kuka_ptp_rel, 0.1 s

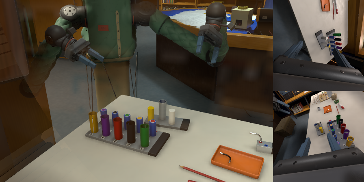R joints 48 27 -23 107 -108 75 -5, 845 -94 250, 43 78 -46, 83 -54 -14, 54. L joints 50 45 -18 104 -113 92 59, 853 370 244, 54 -36 -76, 28 -78 57, 98. Torso joints 556. Camera 1929 -80 610, -90 12 -42, 15 99 -3

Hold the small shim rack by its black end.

R: PTP_REL {A1 1.11, A2 -0.88, A3 -1.77, A4 -0.95, A5 -1.40, A6 0.53, A7 0.59}
L: PTP_REL {A1 1.60, A2 -1.51, A3 -1.51, A4 -2.58, A5 0.15, A6 1.95, A7 2.00}
